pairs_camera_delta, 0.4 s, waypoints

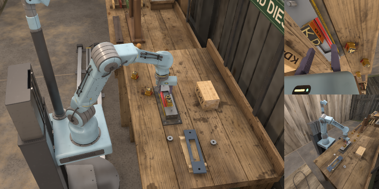R 96 -19 1462, 0 75 66, -100 -4 4, 45. Base. Camera 1084, 0 -73 -68

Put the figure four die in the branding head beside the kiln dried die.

position x=-13 y=-4 z=+8 rotation rx=-3.9 ry=-29.6 rz=-29.5 | base forward=+0 left=+0 turn_left=+0.0
